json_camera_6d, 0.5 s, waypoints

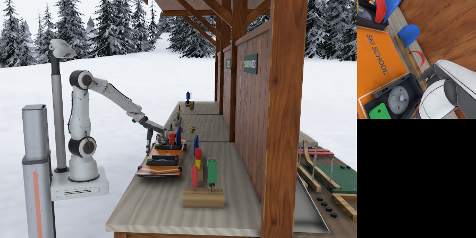R -121 188 2051, 15 99 -8, 93 -11 34, 93, tips 21 -12 176, 22 144 178, 9 62 105, -14 57 94, -31 55 85. Base. Camera 677, 0 -99 -17
{"arm": {"position": [-0.121, 0.188, 2.051], "rotation": [-0.328, 0.123, 0.937, 0.933, -0.114, 0.342], "gripper": 0.093, "thumb": [0.021, -0.012, 0.176], "index": [0.022, 0.144, 0.178], "middle": [0.009, 0.062, 0.105], "ring": [-0.014, 0.057, 0.094], "little": [-0.031, 0.055, 0.085]}, "base": [0.000, 0.000, 0.000]}

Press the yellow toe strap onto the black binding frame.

{"arm": {"position": [-0.004, 0.182, 2.024], "rotation": [-0.779, 0.234, 0.582, 0.558, -0.165, 0.813], "gripper": 0.093, "thumb": [0.021, -0.012, 0.177], "index": [0.022, 0.145, 0.177], "middle": [0.009, 0.062, 0.105], "ring": [-0.015, 0.057, 0.094], "little": [-0.030, 0.056, 0.085]}, "base": [0.000, 0.000, 0.000]}
